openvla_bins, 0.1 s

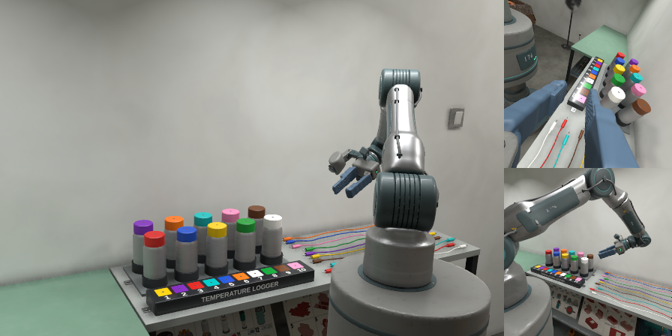R 275 68 1646, -71 56 -42, -63 -25 74, 36. Base. Camera 691, 3 -97 -22

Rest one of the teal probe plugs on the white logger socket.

133 133 134 125 133 133 103 128 128 128
